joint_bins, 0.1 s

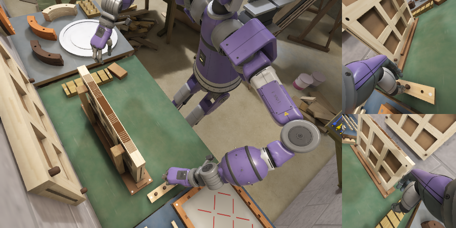R joints 82 65 -68 120 69 -59 20, 458 -181 251, 0 0 -100, 81 58 0, 44, tips 15 17 124, 24 76 125, 7 76 125, -10 40 66. L joints 65 91 -88 100 121 -20 -60, 358 422 88, 3 5 -100, -80 61 1, 24, tips 15 -28 124, 24 -66 126, 7 -66 125, -10 -40 66. Torso joints 496. Base. Camera 558 517 927, -33 -40 -85, -89 42 15

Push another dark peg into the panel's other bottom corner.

128 128 128 128 128 128 128 119 128 128 128 128 128 128 128 128 128 128 128 128 128 128 128 128 130 128 126 63 128 128 128 128 128 128 128 128 128 128 128 128 128 128 128 128
